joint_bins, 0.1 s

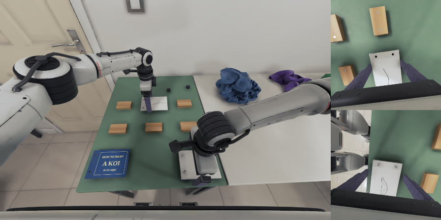R joints 91 33 -110 133 -103 75 11, 283 -106 29, 1 0 -100, 100 2 1, 128. L joints 88 5 -108 43 103 -76 -51, 606 88 29, 0 0 -100, 100 4 0, 104. Torso joints 325. Base. Head 0 50. Camera 147 0 509, 64 0 -77, 0 -100 0

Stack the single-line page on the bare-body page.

132 129 132 130 135 131 127 255 128 128 128 128 128 128 128 185 128 128 128 128 128 128
